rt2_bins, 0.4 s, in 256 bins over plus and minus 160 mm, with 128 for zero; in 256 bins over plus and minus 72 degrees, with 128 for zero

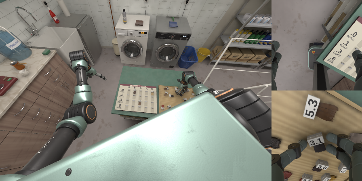R 329 -613 26, -19 -4 -98, -4 -100 5, 34, tips 0 -26 146, 12 25 147, -12 24 146. L 615 91 252, 0 0 -100, 0 -100 0, 126, tips 0 75 145, 12 -74 147, -12 -74 147. Base. Head -24 60. Camera 115 -30 829, 45 -20 -87, -41 -91 0

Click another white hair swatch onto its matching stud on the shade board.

0 128 128 128 128 128 128 213 128 134 128 128 123 128 128 123 128 128 128 128 128 128 128 0 128 128 128 128 128 128 128 128 128 128 128 128 128 128
